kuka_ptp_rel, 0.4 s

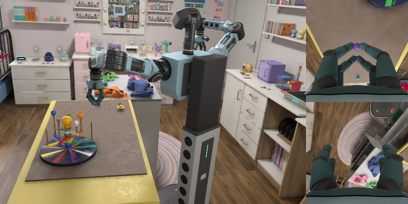R joints 15 130 -8 102 -50 91 94, 354 -443 371, 0 0 -100, 0 100 0, 112, tips 19 -66 131, 19 66 131, -19 66 131, -19 -66 131. L joints 35 115 -44 126 -77 73 74, 316 436 180, 1 0 -100, 56 83 1, 10, tips 19 13 131, 19 -14 131, -19 -7 131, -19 4 131. Torso joints 723. Base. Camera -1008 1179 766, 70 -62 -36, -65 -76 5

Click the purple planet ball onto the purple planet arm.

R: PTP_REL {A1 -0.15, A2 -0.01, A3 0.07, A4 -0.08, A5 0.00, A6 -0.02, A7 -0.02}
L: PTP_REL {A1 6.94, A2 16.49, A3 -13.11, A4 -4.53, A5 8.75, A6 -1.84, A7 -9.61}
L: GRIP(0.0)
